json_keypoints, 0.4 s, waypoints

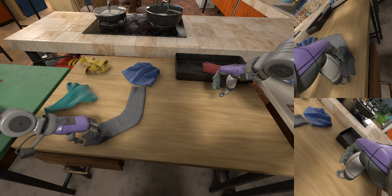R 517 -277 952, 0 0 -100, 98 20 0, 22, tips 15 28 124, 21 65 125, 4 65 125, -13 66 122. L 385 232 820, 2 -5 -100, -48 88 -5, 43, tips 15 -18 124, 22 -76 126, 4 -76 125, -13 -76 122. Base. Head 0 49. Camera 167 0 1305, 66 0 -75, 0 -100 0
{"right": {"points": [517.1, -276.3, 1072.3, 496.1, -281.1, 952.4, 537.5, -272.6, 952.2], "thumb": [15.2, 28.0, 124.4], "index": [21.0, 65.1, 125.0], "middle": [4.1, 65.5, 125.1], "ring": [-12.8, 66.1, 121.6]}, "left": {"points": [382.2, 238.4, 940.1, 369.9, 259.9, 818.5, 399.8, 204.9, 822.0], "thumb": [15.1, -18.3, 124.5], "index": [21.5, -75.8, 125.8], "middle": [3.6, -76.3, 125.2], "ring": [-12.8, -75.9, 121.9]}, "base": [0.0, 0.0, 0.000], "head": [0.001, 0.850]}

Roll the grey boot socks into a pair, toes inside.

{"right": {"points": [517.1, -276.3, 1072.3, 495.9, -281.2, 952.3, 537.7, -272.6, 952.2], "thumb": [15.4, 27.7, 124.3], "index": [21.0, 65.8, 125.0], "middle": [4.1, 66.0, 124.7]}, "left": {"points": [382.2, 238.4, 937.7, 369.9, 259.9, 816.1, 399.8, 204.9, 819.6], "thumb": [15.2, -18.1, 124.5], "index": [21.5, -75.7, 125.8], "middle": [3.6, -76.3, 125.1], "ring": [-12.8, -75.6, 121.9]}, "base": [0.1, -0.2, 0.000], "head": [0.002, 0.849]}
